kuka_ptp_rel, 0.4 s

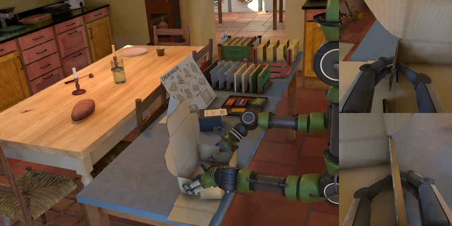R joints -5 -5 97 43 -54 64, 581 -128 28, 70 -5 -71, -1 -100 6, 7, tips 0 -13 144, 12 10 145, -12 11 145. L joints -5 -9 95 59 -43 43, 586 126 43, 85 1 -52, 1 -100 0, 0, tips 0 6 145, 12 -8 147, -12 -9 147. Torso joints 625. Base. Camera 49 1240 915, 42 -81 -41, -90 -42 -11

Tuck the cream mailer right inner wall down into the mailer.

R: PTP_REL {A1 0.05, A2 0.16, A3 -1.30, A4 0.74, A5 0.67, A6 -1.15}
R: GRIP(0.0)
R: SET_thumb({thumb_x 0.0, thumb_y 2.1, thumb_z -1.0})
R: SET_index({index_x 0.0, index_y 3.1, index_z 2.9})
R: SET_middle({middle_x 0.0, middle_y 4.1, middle_z 3.0})
L: PTP_REL {A1 0.01, A2 0.05, A3 0.01, A4 -0.08, A5 -0.05, A6 0.11}
